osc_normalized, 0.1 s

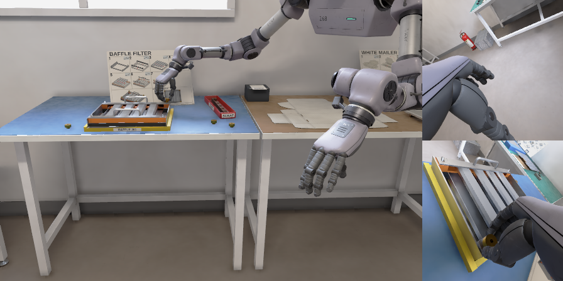R 497 -573 856, -1 0 -100, 100 7 -1, 18, tips 15 32 124, 22 65 125, 5 64 125, -12 59 122, -31 59 109. L 594 424 885, 0 0 -100, -100 0 0, 96, tips 15 12 123, 26 -105 124, 5 -106 125, -16 -106 122, -40 -102 103. Base. Camera 1176 866 1225, -51 -79 -34, -84 54 1

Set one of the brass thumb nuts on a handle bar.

[0.000, 0.003, 0.002, 0.002, 0.002, -0.270, 0.94, 0.006, -0.006, 0.000, 0.000, 0.000, 0.000, 0.000, 0.000, 0.000, 0.000, 0.000, 0.000, 0.000, 0.000, 0.000, 0.000, 0.000, 0.000, 0.000, 0.000, 0.000, -1.00, 0.000, 0.000, 0.000, 0.000, 0.000, 0.000, 0.000, 0.000, 0.000, 0.000, 0.000, 0.000, 0.000, 0.000, 0.000, 0.000, 0.000, 0.000]
